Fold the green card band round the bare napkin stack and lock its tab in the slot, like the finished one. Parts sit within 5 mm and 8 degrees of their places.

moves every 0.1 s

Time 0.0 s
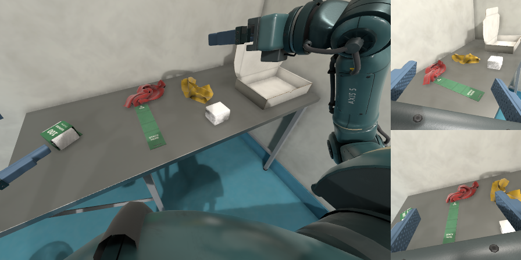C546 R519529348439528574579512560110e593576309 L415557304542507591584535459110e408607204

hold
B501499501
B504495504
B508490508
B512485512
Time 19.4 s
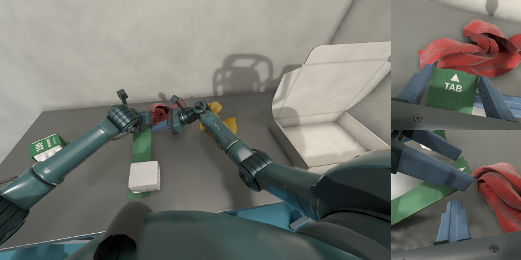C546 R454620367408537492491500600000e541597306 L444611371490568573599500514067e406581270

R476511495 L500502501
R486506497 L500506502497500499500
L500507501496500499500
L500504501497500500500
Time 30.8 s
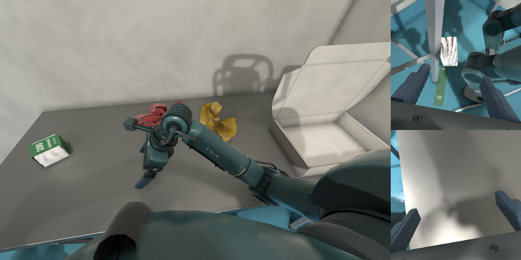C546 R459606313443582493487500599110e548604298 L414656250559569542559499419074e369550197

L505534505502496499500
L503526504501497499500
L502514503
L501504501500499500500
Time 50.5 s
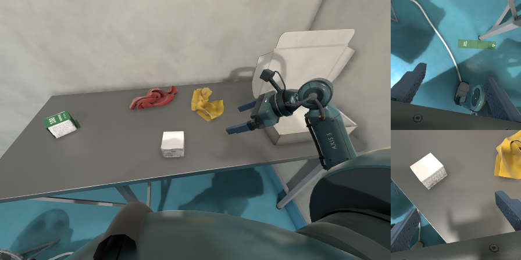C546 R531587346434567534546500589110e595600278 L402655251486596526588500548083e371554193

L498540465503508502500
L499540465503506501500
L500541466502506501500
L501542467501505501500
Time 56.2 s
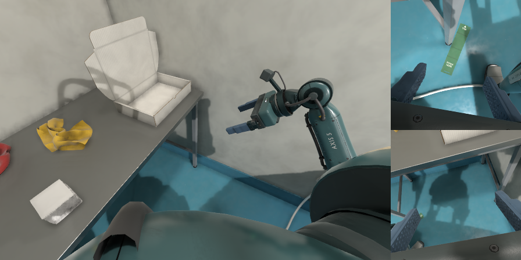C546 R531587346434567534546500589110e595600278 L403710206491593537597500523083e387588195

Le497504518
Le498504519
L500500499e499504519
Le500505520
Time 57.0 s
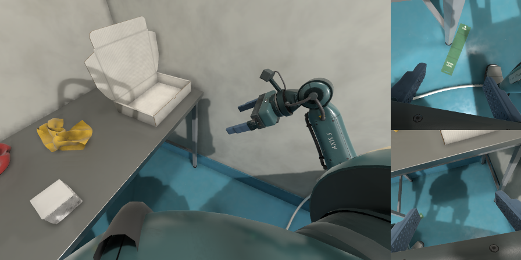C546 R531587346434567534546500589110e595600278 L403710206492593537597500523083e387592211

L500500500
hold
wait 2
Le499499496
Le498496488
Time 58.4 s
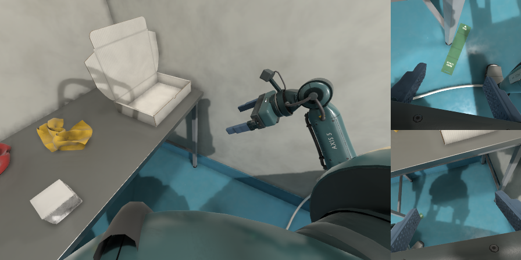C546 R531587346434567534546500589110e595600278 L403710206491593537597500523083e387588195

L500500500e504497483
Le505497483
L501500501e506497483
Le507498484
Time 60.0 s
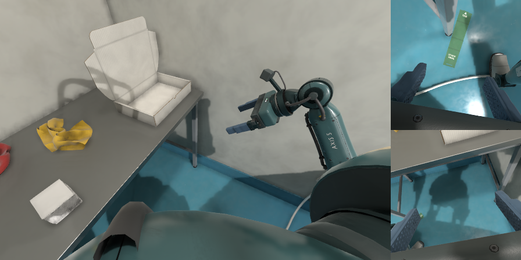C546 R531587346434567534546500589110e595600279 L403718208496597524599501514083e393591188

L499515504492505498500
L499512503493504499500
L499507502496503500500
hold
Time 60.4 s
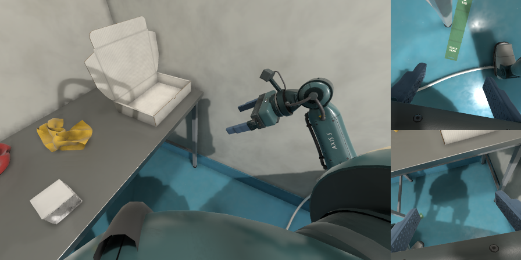C546 R531587346434567534546500589110e595600279 L403723210499599515600500508083e393595197

hold
hold
L502499497503498499500
L503498495507496497500
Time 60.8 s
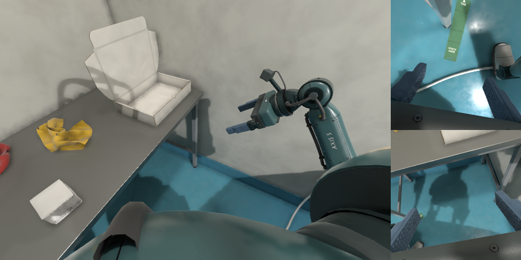C546 R531587346434567534546500589110e595600278 L403723209500599517600498509083e393595195

L508498500509496496500
L506498503507497497500
L498498494503498499500e532503467
L491498487501498501500e530502472
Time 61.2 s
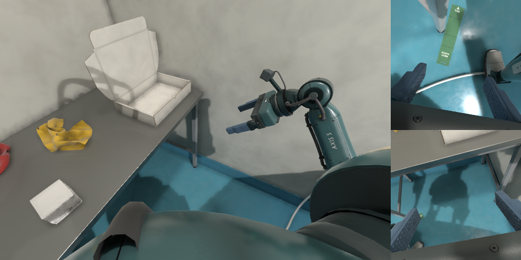C546 R531587346434567534546500589110e595600278 L405723208503597525599494512083e405596179

L494498489501497500500e526502480
L498497496503497499500e524503486
L499497495506497499500e530505486
L499496491509495498500e537507487
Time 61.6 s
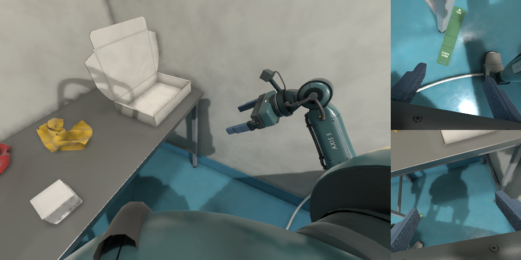C546 R531587346434567534546500589110e595600278 L403722204503596528598492516083e417597172

L499495488509494497500
L499495489509495497500
L499497494506496499500
L500499498503498500500
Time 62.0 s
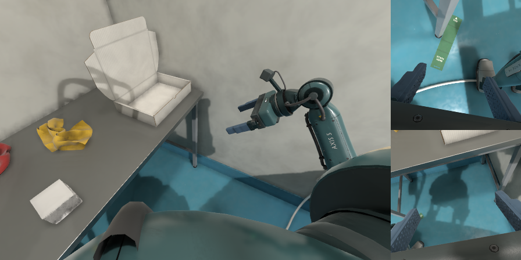C546 R531587346434567534546500589110e595600279 L403720199504592540596486523083e427599170

hold
hold
hold
R500501500 L499501500
R500503500e500503500 L499503500e500504500
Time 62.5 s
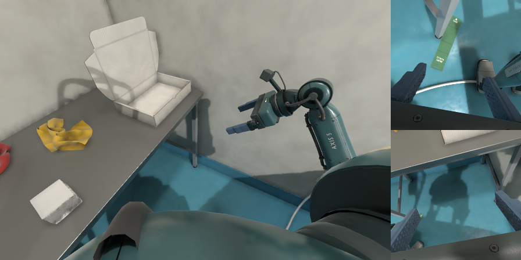C546 R531587346434567534546500589110e595600278 L403720199504591540596486522083e428600170

R500507500e500507500 L500507500e500507500
R500511500e500511500 L500511500e500511499
R500514500e500514500 L500514500e500514499
R500517500e500517501 L500517500e500517499
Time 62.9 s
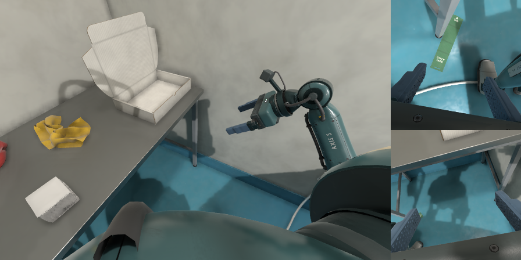C546 R531587346434567534546500589110e595599278 L403720200504591540596486523083e428599170

R500520500e500520500 L500520500e500520499
R500523500e500522499 L500523500e500523501
R500526500e499523498 L500526500e501526505
R500525500e499523497 L500525500e501525505
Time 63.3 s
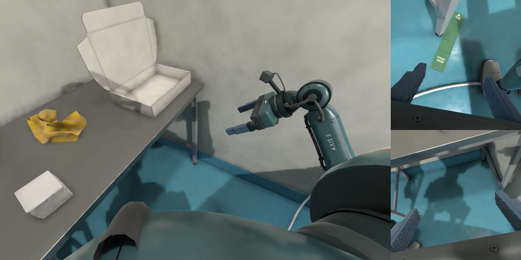C546 R531588346434567534546500589110e595600278 L403721199504591540596486523083e428601171

R500523500e500522498 L500523500e500523503
R500521500e500521500 L500521500e500521501
R500521500e500520500 L500521500e500521500
R500521500e500521500 L500521500e500521500
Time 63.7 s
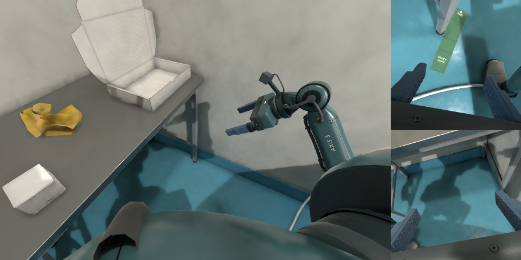C546 R530589346434567534546500589110e595599277 L403722199504591540596486522083e428600172

R500521500e500521500 L500522500e500521500
R500520500e500521501 L500520500e500520498
R500521500e501521500 L500521500e500521499
R500522500e500521499 L500522499e500522500
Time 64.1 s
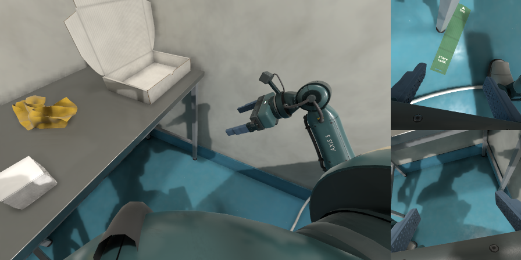C546 R530589346434567534546500589110e595599277 L403722199504592540596486522083e428600172

R500522500e500521500 L500521500e500521500
R500520500e500521500 L500520500e500520499
R500521500e500521500 L500522500e500521501
R500521500e500521500 L500522500e500521501
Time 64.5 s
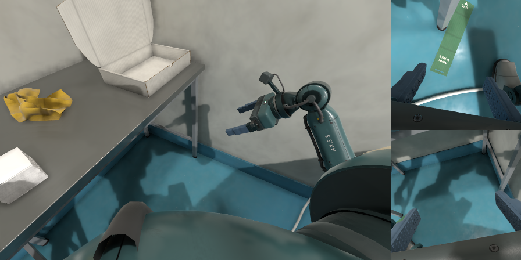C546 R530589346434567534546500589110e595599277 L403722199504591540596486523083e428600172

R500521500e500521500 L500520500e500520499
R500520500e500521500 L500520500e500520498
R500520500e500521501 L500520500e500520498
R500521500e500521500 L500522500e500522500
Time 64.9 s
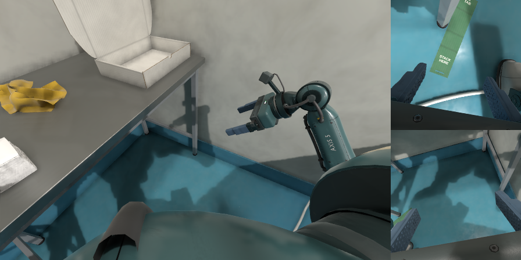C546 R530589346434567534546500589110e595599277 L404722199504591540596486523083e428600172

R500521500e500521500 L500521500e500521500
R500520500e500520500 L500520500e500520500
R500520500e500520500 L500520499e500520499
R500521500e500521500 L500521500e500521500
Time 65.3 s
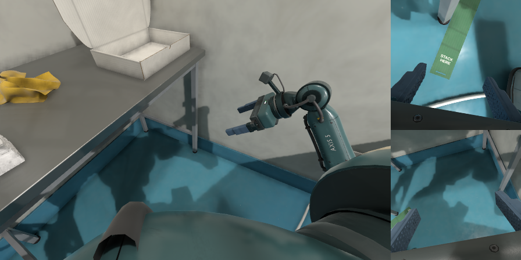C546 R530589346434567534546500589110e595600277 L403722199504591540596486522083e428601172

R500522500e500521499 L500522500e500522501
R500521500e500521500 L500521500e500521500
R500520500e500521500 L500520500e500520499
R500521500e500521500 L500521500e500521499
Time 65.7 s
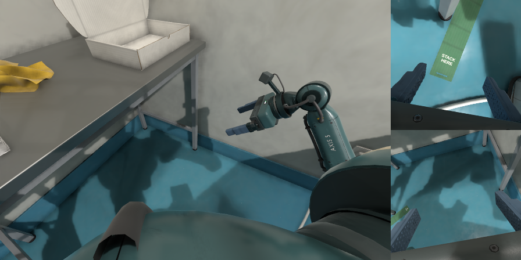C546 R530589346434567534546500589110e595599277 L403722199504591540596486523083e428600172

R500520500e500521500 L500520500e500520499
R500521500e500521499 L500521500e500521501
R500521500e500521500 L500521500e500521500
R500521500e501521500 L500520501e500521499
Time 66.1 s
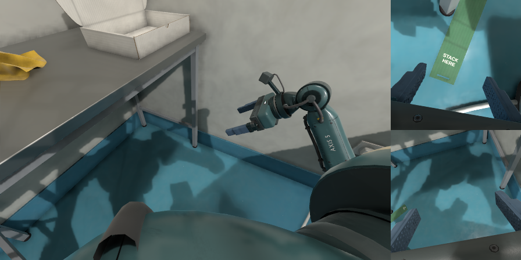C546 R530589346434567534546500589110e595599277 L404722199504591540596486523083e428600172

R500521500e501521500 L500521500e500521499
R500521500e500521500 L499521500e499521500
R500521500e500521500 L500521500e499521500
R500520500e500521500 L500520500e500520499
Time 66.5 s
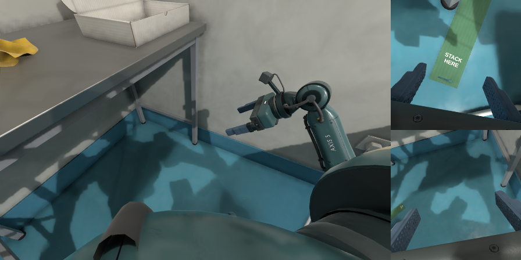C546 R530589346434567534546500589110e595599277 L404722199504591540596486522083e428600172

R500518500e500520502 L500519500e500519497
R500516500e500520504 L500516500e499516494
R501512500e501516503 L500512499e499512494
R500509500e500510501 L500509499e500509497
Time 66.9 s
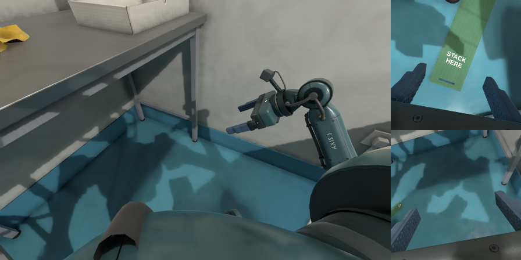C546 R531587346434567534546500589110e595599278 L403720199504592540596486523083e428599170

R500505500e500505500 L500506500e500506500
Le500503501
hold
L500500501
hold
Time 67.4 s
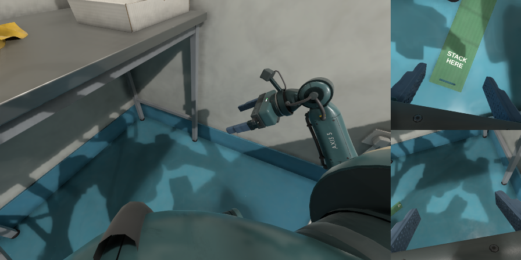C546 R531587346434567534546500589110e595599279 L403720199504591540596486523083e428599170

hold
L500504508499502502500
L500508516498505504500
L500511523497506504500
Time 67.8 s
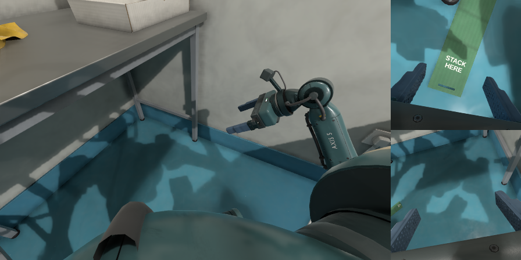C546 R531587346434567534546500589110e595600279 L403721203503592539597489519083e427601172

L499512523497506504500
L499512524497507505500
L500512523497507505500
L499511521497506505500
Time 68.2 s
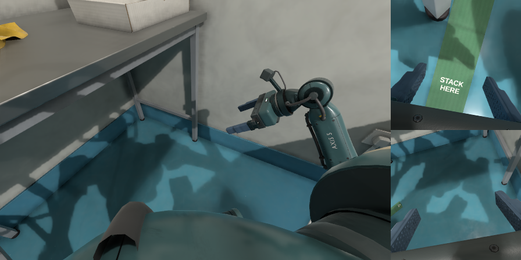C546 R531587346434567534546500589110e595600279 L403726213500594535599496510083e424604178

L499508517497504504500
L499504509
L500502503500501501500
hold
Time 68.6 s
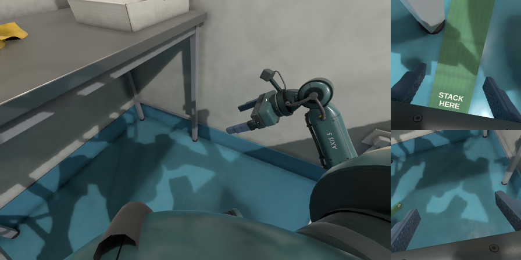C546 R531587346434567534546500589110e595600279 L403729218498595532600500506083e422606182

L501500500
hold
hold
hold
hold
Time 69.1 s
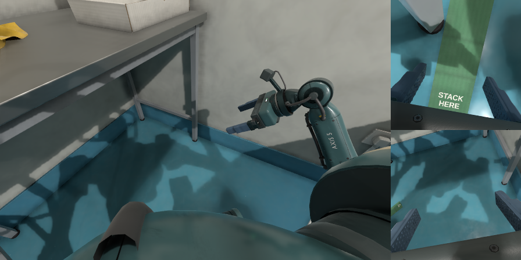C546 R531587346434567534546500589110e595600279 L403729218498595533600500506083e422606182

Le495499501
hold
L499505500
L500510500
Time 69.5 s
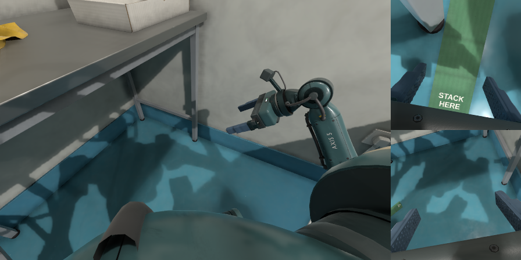C546 R531587346434567534546500589110e595600279 L403730217498595532600500506083e422606183

L500511501
L500509500
L500507500
L501506500
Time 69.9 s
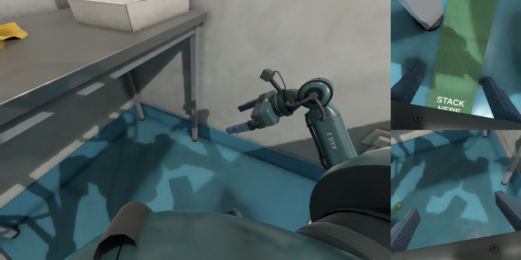C546 R531587346434567534546500589110e595600278 L403734218498595533600500506083e426610189

L500504500
hold
hold
hold
Le496499502
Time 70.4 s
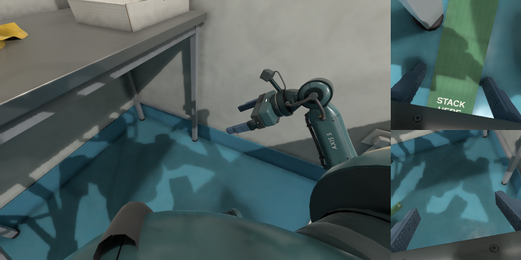C546 R531587346434567534546500589110e595600278 L403734217498595533600500506083e426611191

hold
hold
L501502500e495500503
L501503500
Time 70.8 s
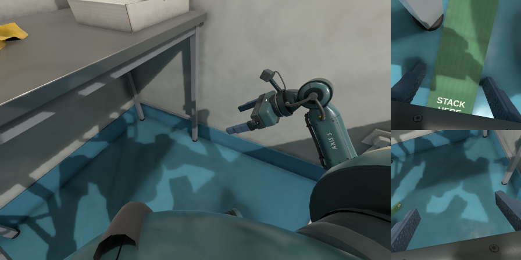C546 R531587346434567534546500589110e595600278 L403734217498594533600500506083e424610191

hold
hold
L501503500500500500497
L501502500
